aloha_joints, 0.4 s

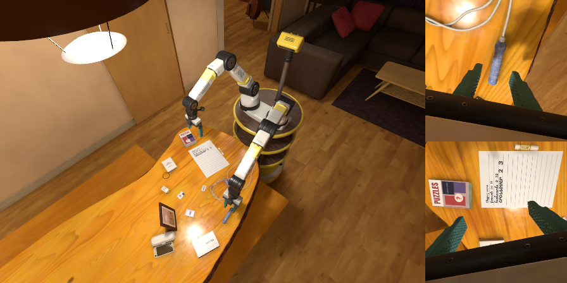R joints -4 29 -7 89 -7 61 0, 633 -199 1020, 0 0 -100, 0 100 0, 110. L joints 11 64 -2 52 -8 48 2, 833 308 837, 25 4 -97, -16 99 0, 50. Camera 1167 581 2104, -40 -46 -79, -70 71 -6
[0.186, 1.114, -0.039, 0.910, -0.145, 0.832, 0.029, 0.46, -0.062, 0.509, -0.124, 1.559, -0.114, 1.070, 0.008, 1.00]

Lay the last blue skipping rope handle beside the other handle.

[0.184, 1.124, -0.049, 0.927, -0.142, 0.795, 0.059, 0.46, -0.062, 0.509, -0.124, 1.559, -0.114, 1.070, 0.008, 1.00]
